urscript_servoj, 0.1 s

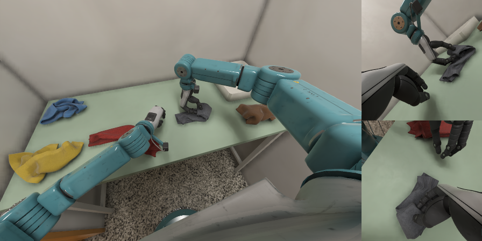R joints 82 32 -81 76 72 -93 -25, 526 -265 840, -26 -65 -71, 27 65 -71, 16, tips 15 31 125, 21 62 125, 4 62 125. L joints 52 15 -72 102 -6 -53 56, 527 -86 848, 42 -27 -87, -73 47 -50, 8, tips 15 -35 124, 21 -58 125, 4 -58 125. Torso joints 257. Base. Head -22 52. Camera 158 -28 1304, 57 -23 -79, -38 -93 0
servoj([1.4389, 0.5667, -1.4136, 1.3204, 1.2630, -1.6223, -0.4405]) # right
rq_move(213) # right
set_thumb([0.015, 0.031, 0.125]) # right
set_index([0.021, 0.062, 0.125]) # right
set_middle([0.004, 0.062, 0.125]) # right
servoj([0.8998, 0.2604, -1.2567, 1.7724, -0.1079, -0.9171, 0.9812]) # left
rq_move(235) # left
set_thumb([0.015, -0.035, 0.124]) # left
set_index([0.021, -0.058, 0.125]) # left
set_middle([0.004, -0.058, 0.125]) # left
set_torso([0.257])
set_base([0.000, 0.000, 0.0000])
set_head([-0.3847, 0.9085])

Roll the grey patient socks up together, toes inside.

servoj([1.4365, 0.5597, -1.4145, 1.3126, 1.2605, -1.6188, -0.4415]) # right
rq_move(237) # right
set_thumb([0.015, 0.036, 0.125]) # right
set_index([0.021, 0.057, 0.125]) # right
set_middle([0.004, 0.057, 0.125]) # right
set_head([-0.3817, 0.9085])
